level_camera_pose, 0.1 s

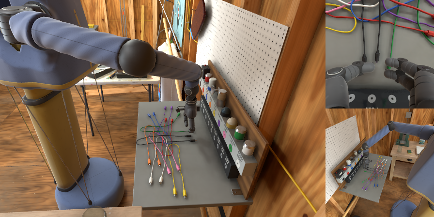R 168 774 984, 5 100 4, -7 -3 100, 21, tips 0 -23 158, 15 21 160, -15 21 160. Base. Camera 837, 1 54 84, 100 -1 0
R542694496505600504493497600021t500500500i500500500m500500500 B500500500

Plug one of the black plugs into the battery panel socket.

R542695494505600503496497600021
